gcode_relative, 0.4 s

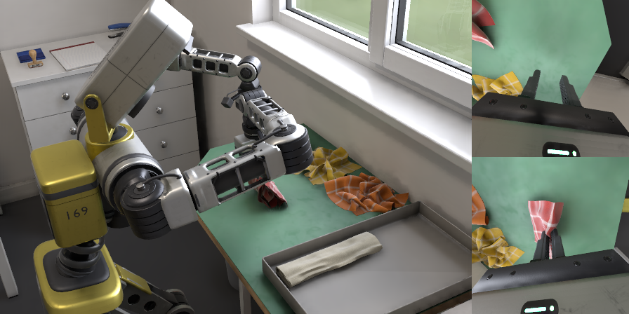R 421 39 91, 6 0 -100, -100 1 -6, 7. L 499 243 93, 0 0 -100, 1 100 0, 40. Base. Camera -151 -1078 875, 35 79 -50, 90 -44 -5

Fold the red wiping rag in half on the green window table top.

T1 G91 G1 X-23.9 Y0.4 Z-16.4 A-0.4 B-5.3 C0.0 S7.0
